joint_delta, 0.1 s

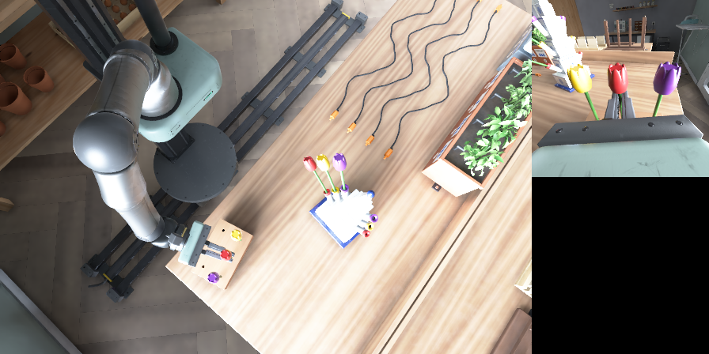R joints 35 49 -12 123 -65 -81 11, 523 -212 114, 91 33 -23, 34 -94 2, 5. Torso joints 540. Base. Camera 632 -172 1038, -18 20 -96, 77 64 -1

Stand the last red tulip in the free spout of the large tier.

R499487499505497504507495 B500500500
